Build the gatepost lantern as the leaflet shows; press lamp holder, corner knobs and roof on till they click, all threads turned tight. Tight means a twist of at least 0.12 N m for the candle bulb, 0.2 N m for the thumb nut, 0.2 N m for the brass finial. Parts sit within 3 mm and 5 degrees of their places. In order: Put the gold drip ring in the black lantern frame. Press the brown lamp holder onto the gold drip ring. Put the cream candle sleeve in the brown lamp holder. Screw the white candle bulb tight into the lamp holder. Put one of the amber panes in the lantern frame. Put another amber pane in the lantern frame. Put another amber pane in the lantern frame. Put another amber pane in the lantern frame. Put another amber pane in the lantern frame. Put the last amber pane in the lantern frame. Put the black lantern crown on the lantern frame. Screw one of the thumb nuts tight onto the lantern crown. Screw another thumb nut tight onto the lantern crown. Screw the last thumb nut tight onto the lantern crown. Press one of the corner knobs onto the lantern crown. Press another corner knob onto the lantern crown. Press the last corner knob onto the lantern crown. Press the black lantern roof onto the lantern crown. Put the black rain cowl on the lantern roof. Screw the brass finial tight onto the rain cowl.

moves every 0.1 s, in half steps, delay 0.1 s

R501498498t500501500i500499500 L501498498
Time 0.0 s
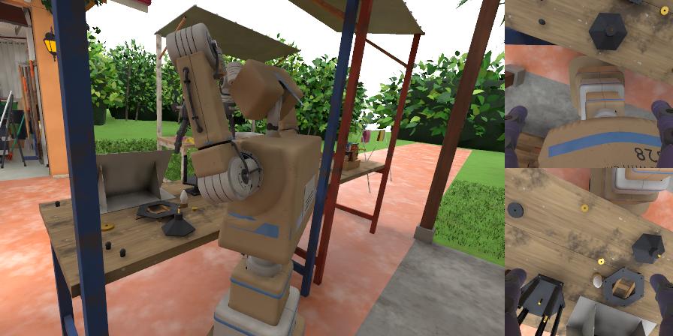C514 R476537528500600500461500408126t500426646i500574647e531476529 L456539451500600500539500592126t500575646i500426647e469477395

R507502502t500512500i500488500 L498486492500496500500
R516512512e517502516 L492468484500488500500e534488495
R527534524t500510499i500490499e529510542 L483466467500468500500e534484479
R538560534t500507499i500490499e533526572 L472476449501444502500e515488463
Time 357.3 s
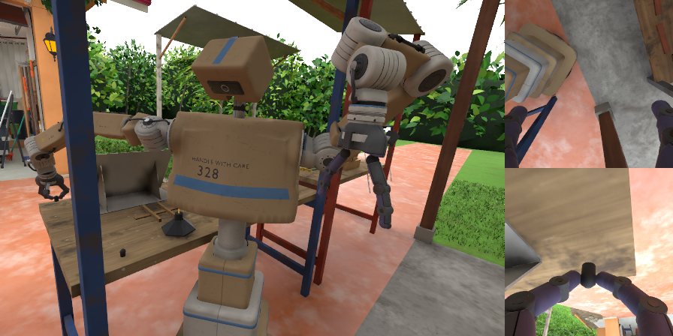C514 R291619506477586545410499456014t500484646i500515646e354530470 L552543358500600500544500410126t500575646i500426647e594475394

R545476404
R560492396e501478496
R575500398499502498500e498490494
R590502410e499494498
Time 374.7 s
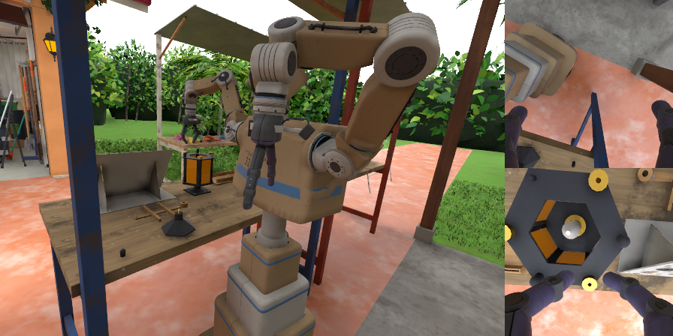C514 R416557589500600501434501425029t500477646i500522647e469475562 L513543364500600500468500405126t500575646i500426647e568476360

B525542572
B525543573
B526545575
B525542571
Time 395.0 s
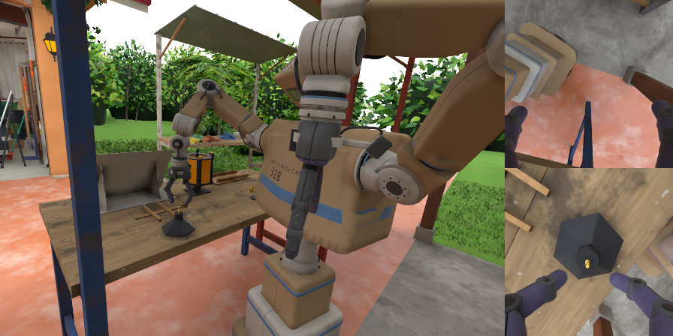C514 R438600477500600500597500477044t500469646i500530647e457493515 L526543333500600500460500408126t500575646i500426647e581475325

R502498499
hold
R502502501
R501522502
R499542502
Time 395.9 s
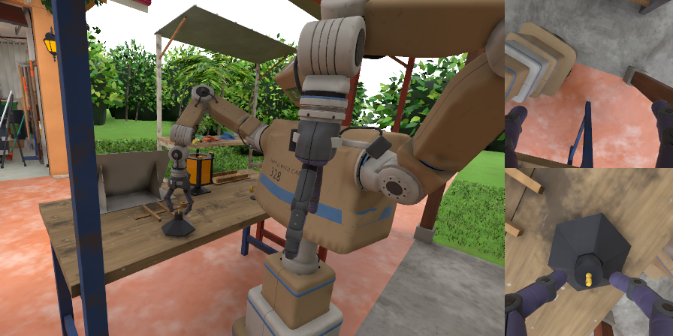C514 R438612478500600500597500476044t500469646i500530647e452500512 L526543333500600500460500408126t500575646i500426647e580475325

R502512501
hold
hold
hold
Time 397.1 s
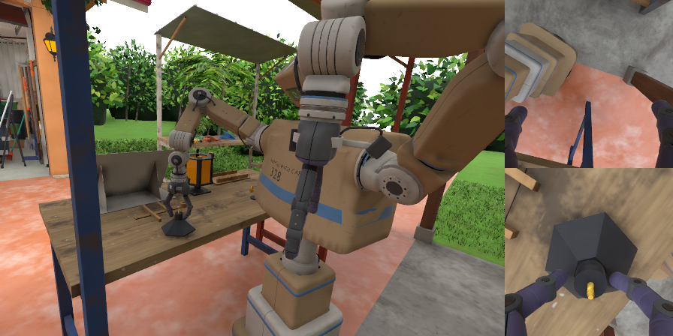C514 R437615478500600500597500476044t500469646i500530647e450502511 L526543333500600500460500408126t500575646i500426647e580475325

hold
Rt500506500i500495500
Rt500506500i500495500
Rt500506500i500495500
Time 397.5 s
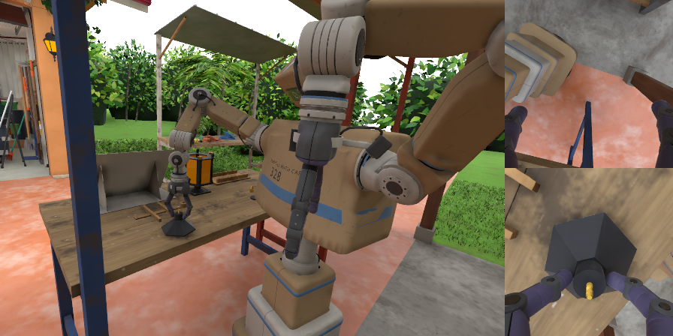C514 R437615478500600500597500476034t500475646i500525647e450502511 L526543333500600500460500408126t500575646i500426647e581475325

Rt500506500i500495500
Rt500508497i500490497
Rt500520491i500471487
Rt500531483i500456474
Rt500533481i500453470
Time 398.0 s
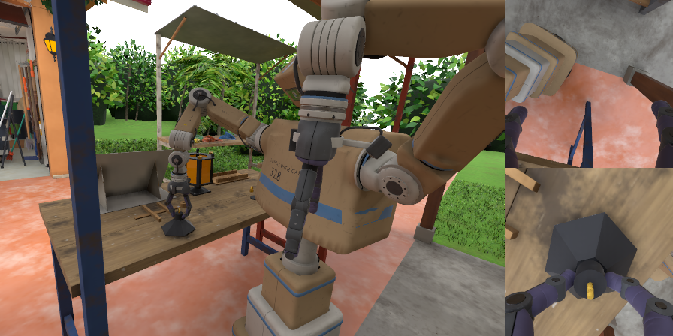C514 R437615478500600500597500476026t500480646i500522647e450502511 L526543333500600500460500408126t500575646i500426647e581475325

Rt500533481i500453470
R504494499
R502488501t500532482i500452470
R502468501
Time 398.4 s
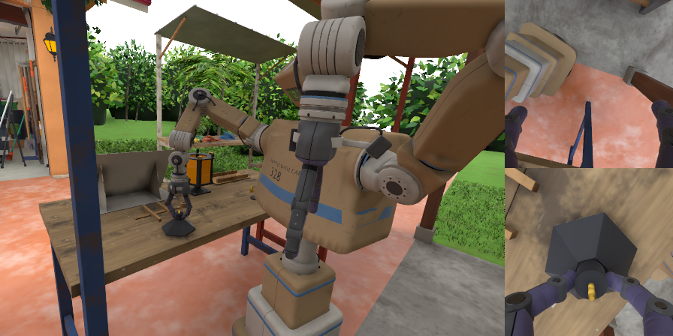C514 R438615478500600500597500476024t500481645i500522646e450502511 L526543333500600500460500408126t500575646i500426647e581475325

R501446504500502500500
R492420519500508500500
R480406536500516500500
R471400555500524500500
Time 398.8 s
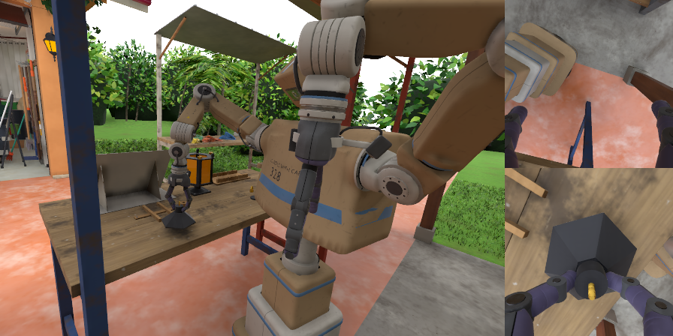C514 R437605479500600500596500474024t500481645i500522646e455496515 L526543333500600500460500408126t500575646i500426647e581475325

R466406567502532499500
R461414572502534499500
R458414577502534499500
R459414579502536499500
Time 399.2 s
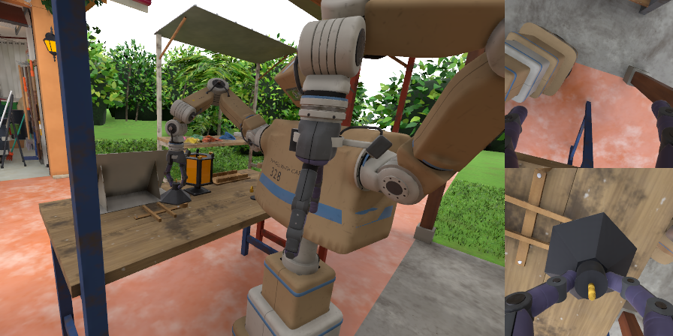C514 R429586492500600499589500454024t500481645i500522646e466489526 L526543334500600500460500408126t500575646i500426647e580475325

R458418577502536499500
R459416579502534501500
R458418577502532501500
R461426572504530501500
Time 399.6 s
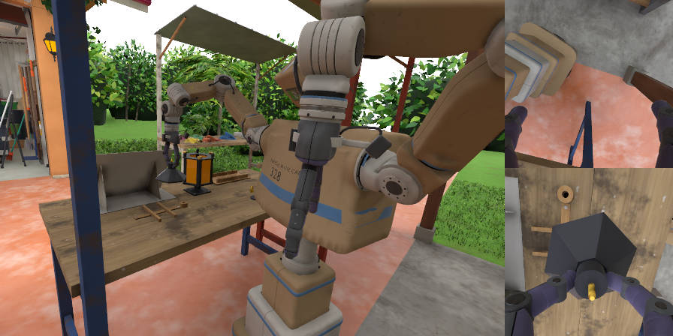C514 R419569509500600499574499433024t500481645i500522646e471485528 L526543334500600500460500408126t500575646i500426647e580475325

R465436565504528499500
R471452557502524499500
R475466548502518501500
R481478538502512501500
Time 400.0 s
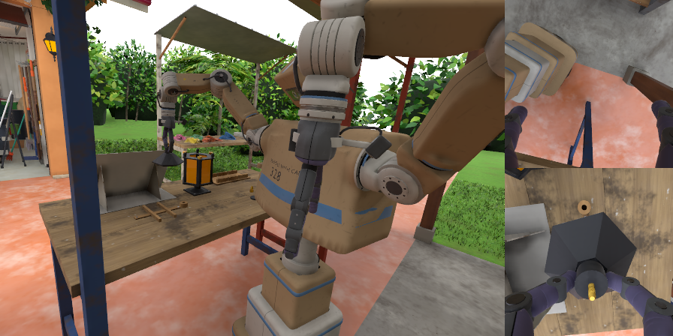C514 R411556523501600499559499419024t500481645i500522646e468482520 L526543333500600500460500408126t500575646i500426647e580475325

R490488525502508501500
R497494513
R501496504
hold
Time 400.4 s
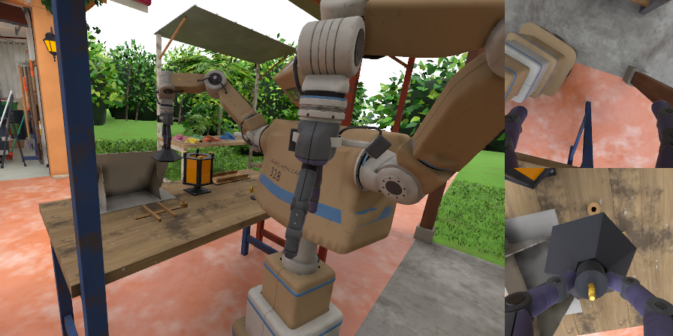C514 R408554529500600500553500415024t500481645i500522646e465483516 L526543334500600500460500408126t500575646i500426647e581475325

hold
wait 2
R506494498
hold
hold
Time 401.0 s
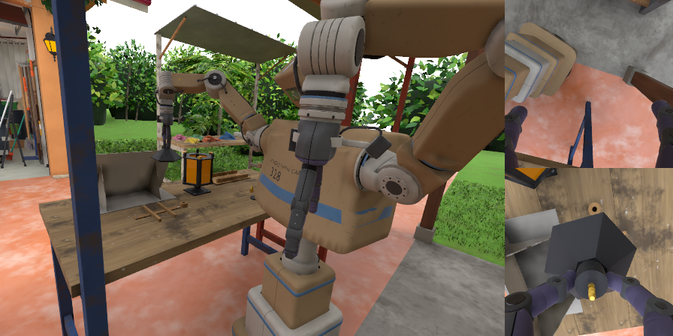C514 R408554529500600501553500415024t500481645i500522646e465483516 L526543334500600500460500408126t500575646i500426647e581475325

hold
R504490499 L502494499
R504476499e500478494 L502480499e497480503
R504460499e505456495 L504462499e496462501
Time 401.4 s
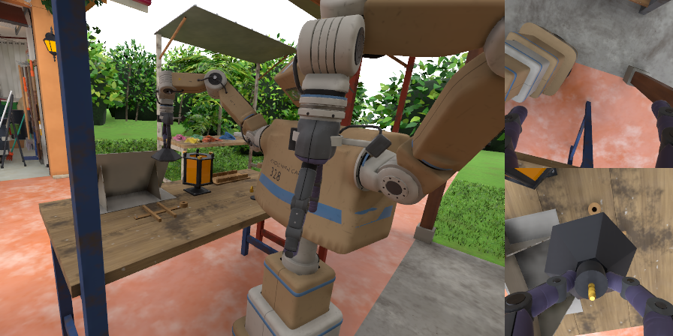C514 R408553529500600501553500415024t500481645i500522646e465483516 L526543334500600500460500408126t500575646i500426647e580475326

R506450498e505446495 L504452501e496454501
R506452498e502452493 L504456499e494458502
R504460499e501458496 L504464499e494462500
R502474499t500531483i500452469e501472496 L504476499e496476499
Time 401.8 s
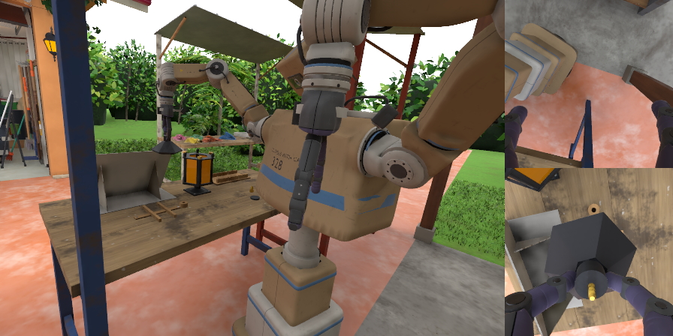C514 R408544529500600501553500415024t500481645i500522646e467473515 L526533334500600500460500408126t500575646i500426647e581466326

hold
L504498499
hold
hold
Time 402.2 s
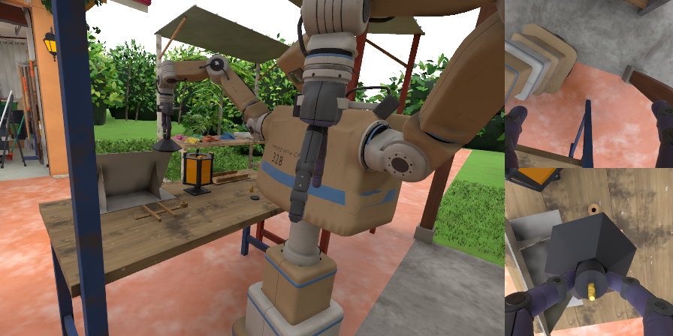C514 R408542529500600501553500415024t500481645i500522646e467469515 L526531334500600500460500408126t500575646i500426647e581463326

hold
B502499496
B508497485
B517495471
B524492458
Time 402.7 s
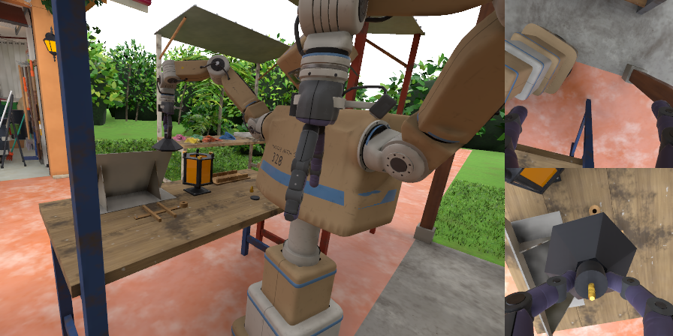C514 R409542532500600501551501414024t500481645i500522646e467469516 L523531334499600500458500409126t500575646i500426647e577463325

L496500499 B530489447
B536487437
B539485431
B540485428
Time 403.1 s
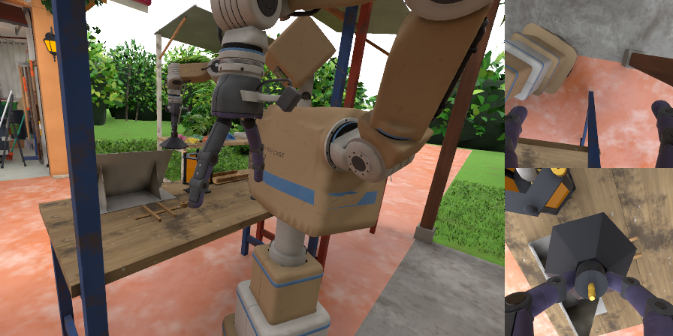C514 R411542551500600501537501407024t500481645i500522646e467469526 L494532338500600500445500417126t500575646i500426647e546463321

R506494500 B541485426
B539485432
B536486437
B530489446
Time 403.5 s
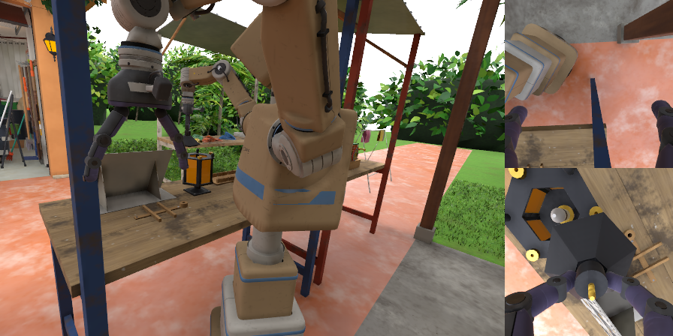C514 R421542577500600501517500401024t500481645i500522646e471469541 L456531351500600500428500430126t500575646i500426647e504463323

B525492457
B517494471
B508497486
hold
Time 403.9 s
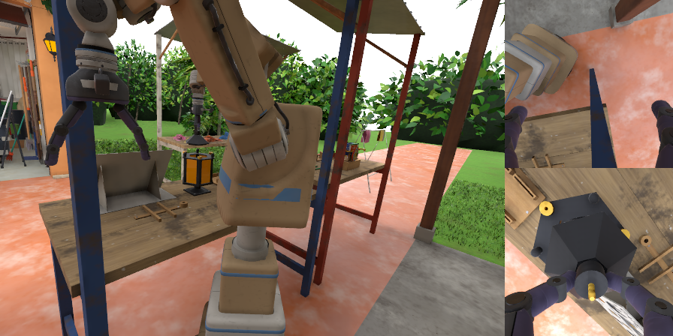C514 R429542591500600500504500400024t500481645i500522646e475469549 L435531363500600500420500440126t500575646i500426647e479464328

hold
hold
hold
hold
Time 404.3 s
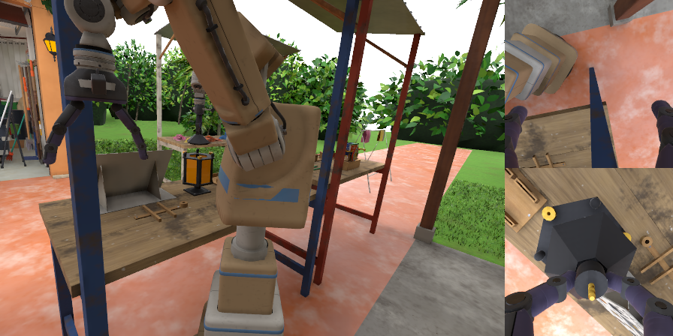C514 R431542592500600501503501400024t500481645i500522646e475469550 L434531363500600500419500441126t500575646i500426647e477464329

hold
hold
R509504510500502500500
R512516522500506500500
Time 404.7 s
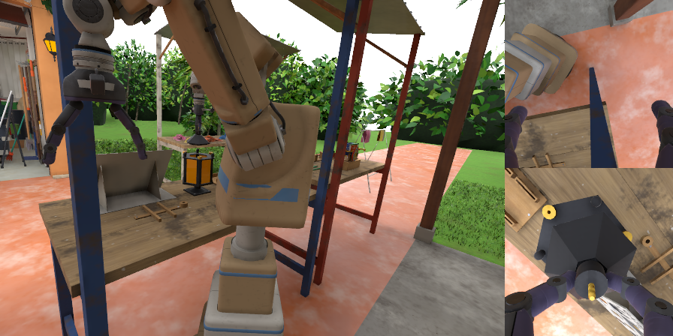C514 R430542592500600500503500400024t500481645i500522646e474469550 L434531363500600500419500441126t500575646i500426647e477463329

R506526517
R500530506
R499526498
R503518497
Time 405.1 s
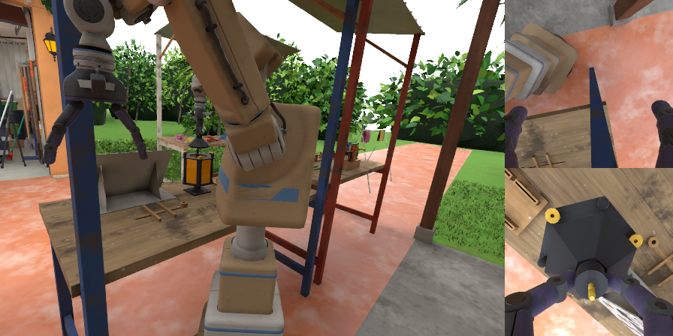C514 R431548595501600500500500400024t500481645i500522646e474472553 L434531364500600500419500441126t500575646i500426647e477463329

R503506497501502502500
hold
hold
R502512499t500531484i500452468
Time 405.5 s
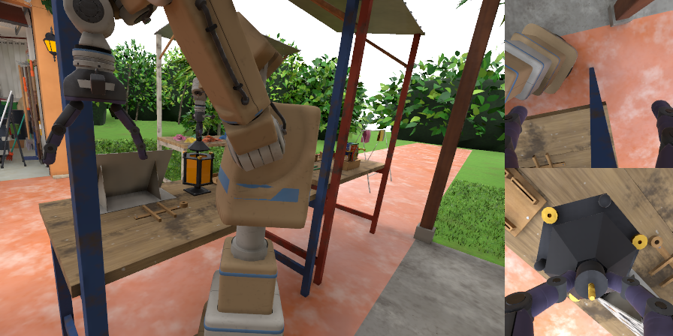C514 R431551595500600500500500400024t500481645i500522646e475473554 L434531363500600500419500441126t500575646i500426647e477464329

R501528502498502499500
R501534502498504499500
R502532499
R503526497
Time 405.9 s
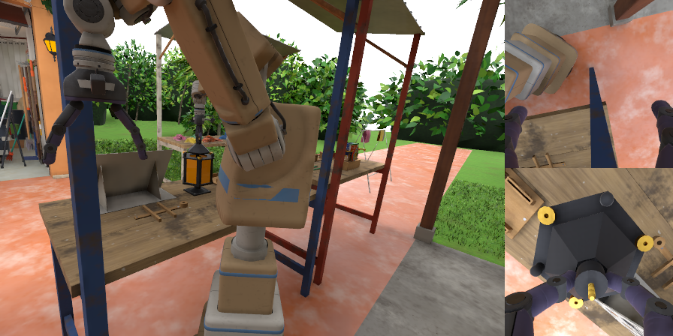C514 R430557596501600499498499400024t500481645i500522646e474477556 L434531363500600500419500441126t500575646i500426647e477463329

R503514497
R503506497
hold
hold
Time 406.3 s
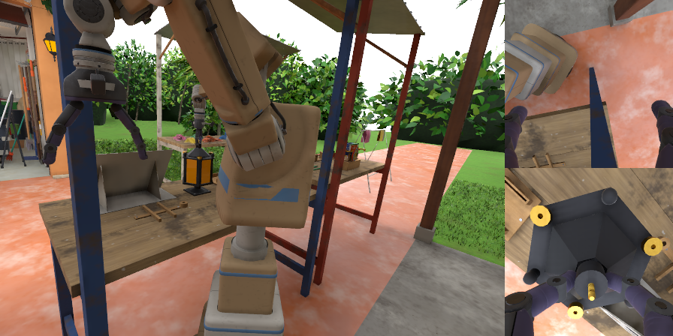C514 R430562596501600499498499400024t500481645i500522646e474478558 L434531363500600500419500441126t500575646i500426647e477464329

hold
R503502497
R503508497
R503514497
R503520497
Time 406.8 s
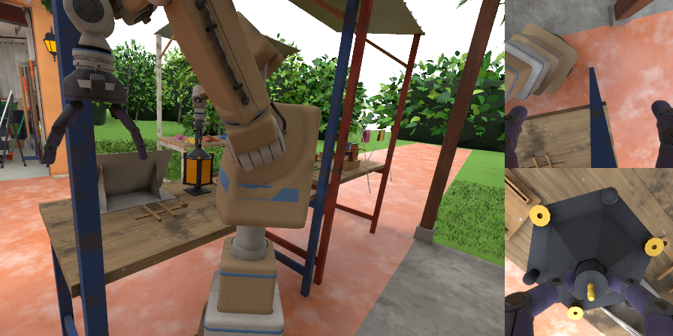C514 R430562596500600500498500400024t500481645i500522646e474479559 L434531363500600500419500441126t500575646i500426647e477463329

R503524497498500499500t500533482i500454472
R502524499
hold
hold
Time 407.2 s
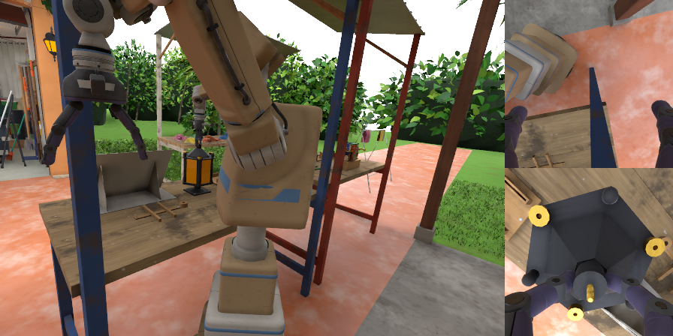C514 R430563596500600500498500400024t500481645i500521645e474480559 L434532363500600500419500441126t500575646i500426647e477463329

R501508498
R503494497
R501490498
R501488498
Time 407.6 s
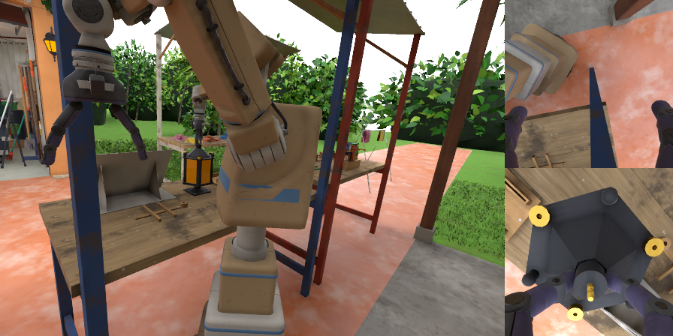C514 R430562596501600499498499400024t500481645i500522645e473479558 L434532363500600500419500441126t500575646i500426647e477464329

hold
hold
R501488498
hold
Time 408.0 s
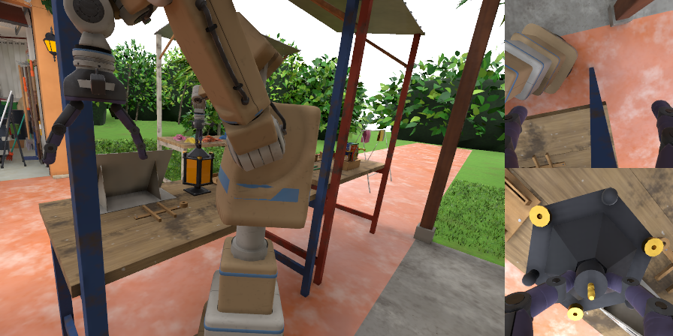C514 R430562596501600498498498400024t500481645i500522646e474479558 L434531363500600500419500441126t500575646i500426647e477464329

R503494497i500453470
hold
hold
hold
R503494497
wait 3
Rt500531484i500454473
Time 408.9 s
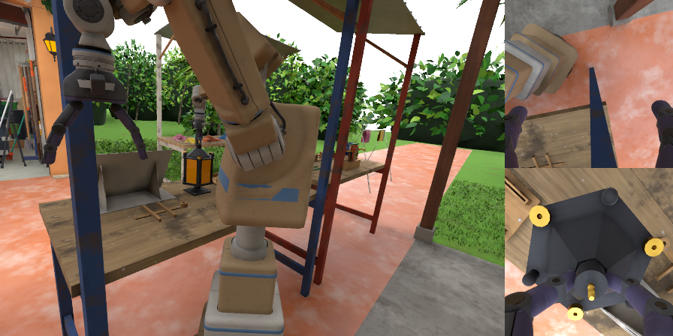C514 R431562596501600499498499400025t500481645i500522646e474479558 L434531363500600500419500441126t500575646i500426647e477464329

R503496497t500516494i500475491
Rt500499500i500500501
Rt500498500i500502500
Rt500496500i500504500
Rt500493500i500506500
Rt500493500i500506500
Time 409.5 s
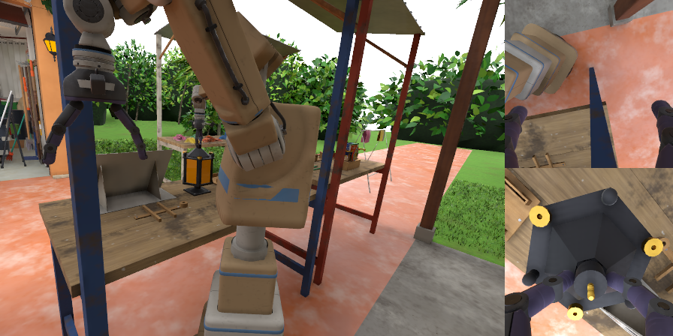C514 R431562596501600499498499400032t500477645i500525647e474479558 L434531363500600500419500441126t500575646i500426647e477463329

Ri500503500
hold
R501480498
R501452498t500498501i500501500
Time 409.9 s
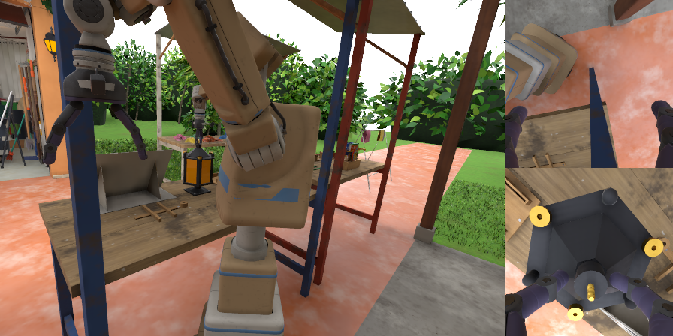C514 R431562596501600498498499400042t500471646i500530647e474479558 L434531363500600500419500441126t500575646i500426647e477463329

R505436497t500487501i500512500
R509430496t500488500
R525448493500502500500
R546476492500504500500
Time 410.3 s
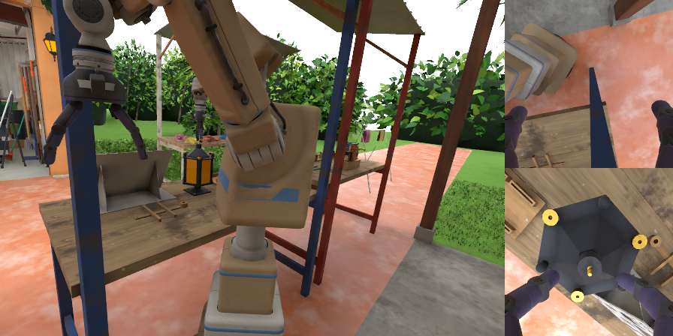C514 R433548596501600499497499400065t500459646i500540647e475473554 L434531363500600500419500441126t500575646i500426647e477463329

R570512490500506500500
R590540489500510500500
R596556487500514500500
R597564485499516498500
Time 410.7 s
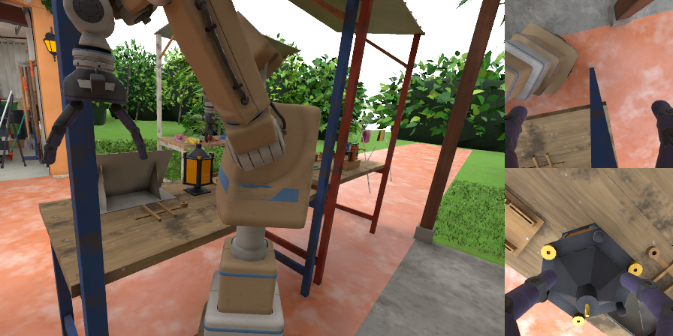C514 R447554595500600499491499400067t500458646i500541647e488471558 L434531363500600500419500441126t500575646i500426647e477463329

R595566484501516498500
R597570483502516499500
R597570483500516500500e579526510
R595566486499516498500
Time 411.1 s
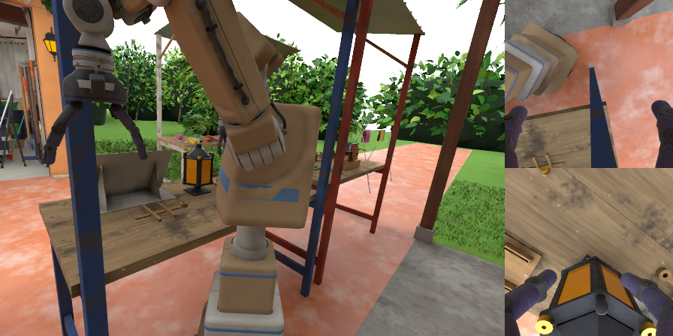C514 R468570592500600499480499402067t500458646i500541647e510477565 L434531363500600500419500441126t500575646i500426647e477464329

R595566486501516498500
R597568485502516499500
R598568487500516500500
R598568487500516500500
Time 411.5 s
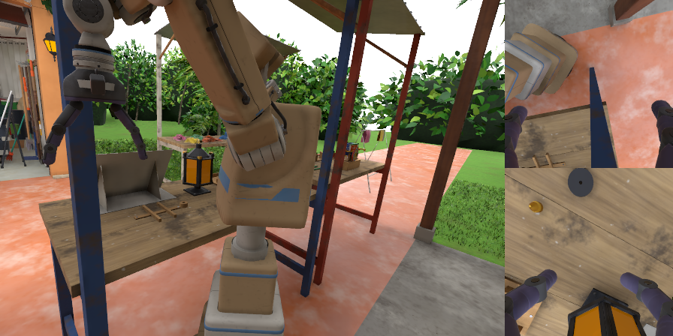C514 R488585590500600500468500405067t500458646i500541647e525482565 L434531363500600500419500441126t500575646i500426647e477463329

R596566487502516499500
R593570486502516499500
R581570487502514499500
R570568490502512499500
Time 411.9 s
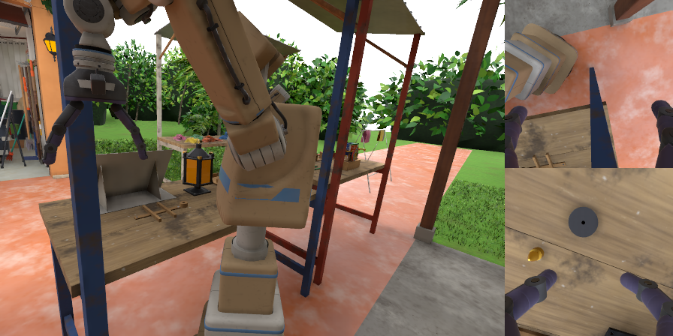C514 R508601588499600500457500410067t500458646i500541647e534487564 L434531363500600500419500441126t500575646i500426647e477463329

R551562491500508500500
R535556493
R519544495501502498500
R510532497
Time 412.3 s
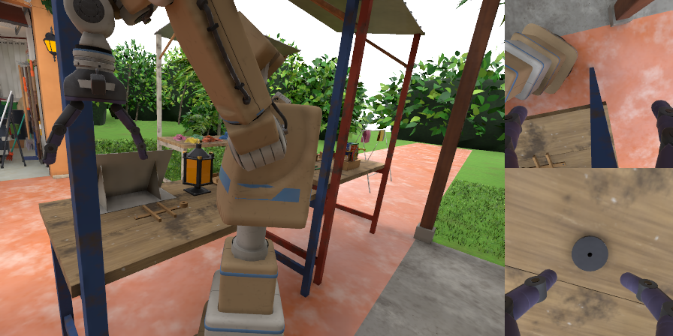C514 R517615587499600500453499412067t500458646i500541647e537495566 L434531363500600500419500441126t500575646i500426647e477463329

R504518499
hold
hold
R503498497
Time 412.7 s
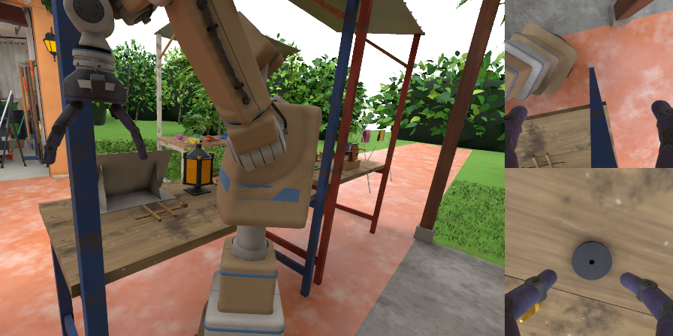C514 R518619587500600500452500412067t500458646i500541647e536499568 L434531363500600500419500441126t500575646i500426647e477463329

R503512495
R502528491
R500534494501500502500
R501534496e498530509
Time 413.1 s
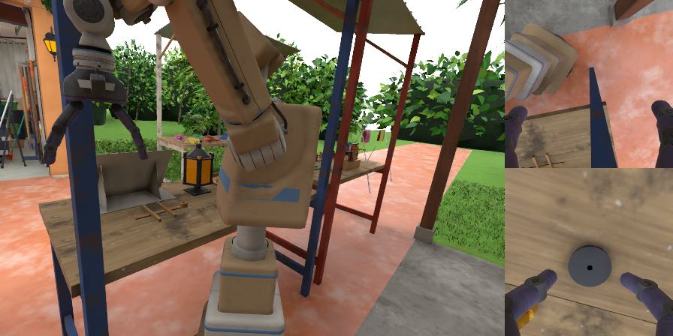C514 R518623586500600500452500412067t500458646i500541647e536501569 L434531363500600500419500441126t500575646i500426647e477463329

R501526496
R501516498
R501508498
hold
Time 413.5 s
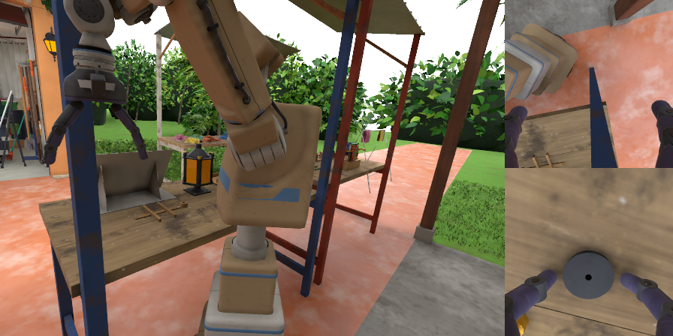C514 R518629585500600500452500412067t500458646i500541647e535506571 L434531363500600500419500441126t500575646i500426647e477463329

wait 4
R502498499
hold
hold
Rt500505500i500495500
R500496500
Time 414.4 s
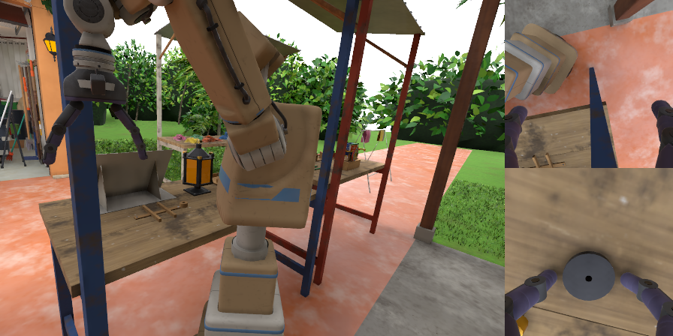C514 R518629585500600500452500412067t500458646i500542647e534507571 L434531363500600500419500441126t500575646i500426647e477463329

Rt500505500i500495500
Ri500496500
R503500497t500506500i500491499
Rt500505500i500495500
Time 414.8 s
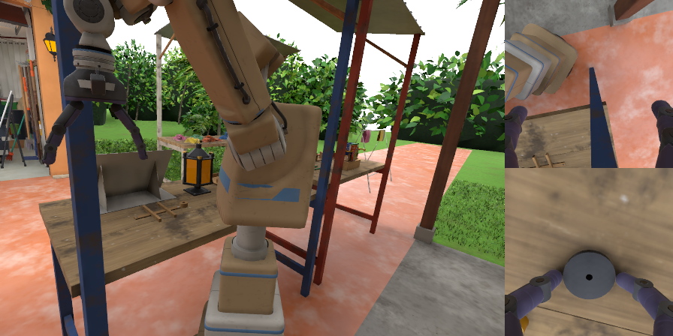C514 R518629586500600500452500412055t500464646i500536647e534507571 L434531363500600500419500441126t500575646i500426647e477463329

Rt500499500i500495500
R502500499t500503500
Rt500507499i500489498
Rt500511498i500485497
hold
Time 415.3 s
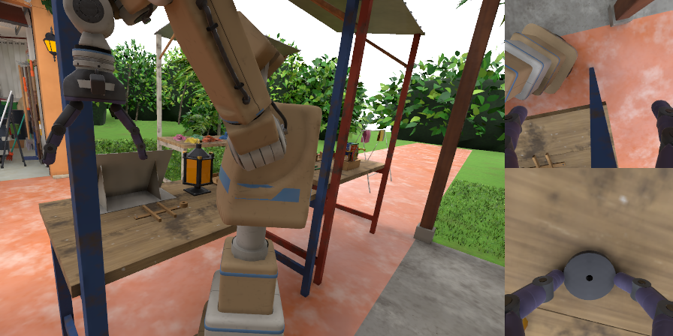C514 R518629586499600500452500412050t500467646i500534646e534507571 L434531363500600500419500441126t500575646i500426647e477463329

Rt500510498i500484497
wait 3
R502496499
R502492499
R501484498
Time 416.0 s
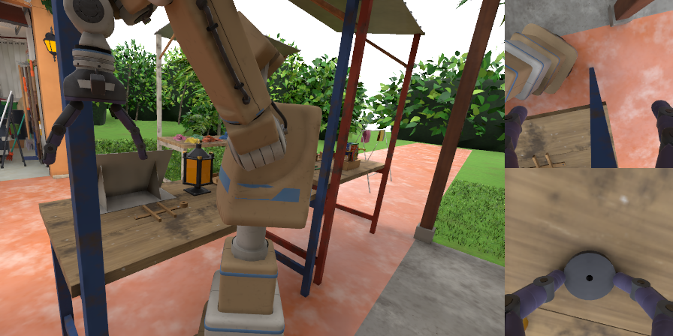C514 R518629586500600500452500412049t500467646i500533646e534507571 L434531363500600500419500441126t500575646i500426647e477463329

R501464498
R501440498
R499410498500494500500
R493388498500488500500
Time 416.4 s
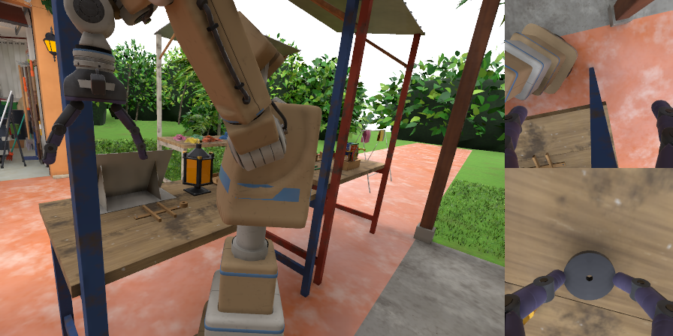C514 R518620586500600500453500412049t500467646i500533646e536501569 L434531363500600500419500441126t500575646i500426647e477463329

R485380500500482500500
R475382500498478501500e499424457
R463390501498474501500
R451396502498474501500
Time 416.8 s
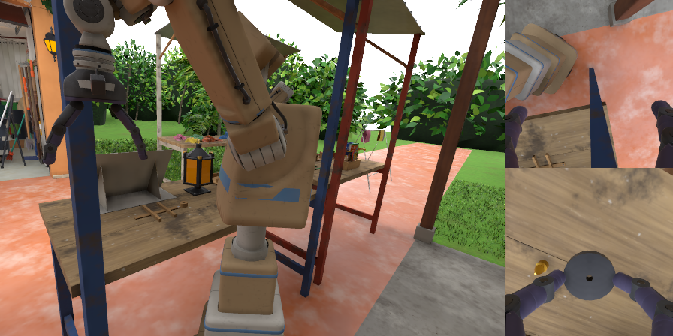C514 R514595586500600501466501406049t500467646i500533646e538483560 L434531363500600500419500441126t500575646i500426647e477463329

R437404504498474501500
R425410505498474501500
R410420505498472501500e463478499
R398428506498470501500e470506520
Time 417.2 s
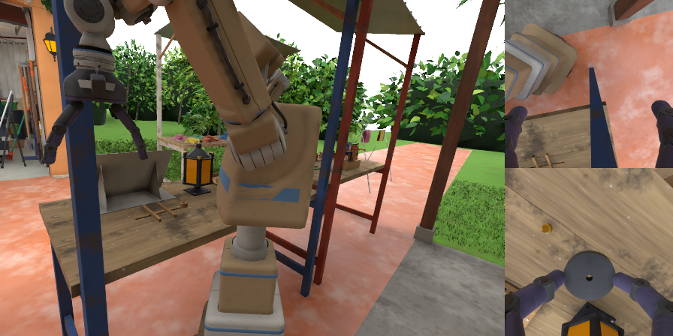C514 R499575587501600501484501401049t500467646i500533646e531471554 L434531363500600500419500441126t500575646i500426647e477463329

R390432508499470502500e466524538
R389434508499472502500e448520540
R389436508498472501500e421500529
R388436506498472501500e401482509
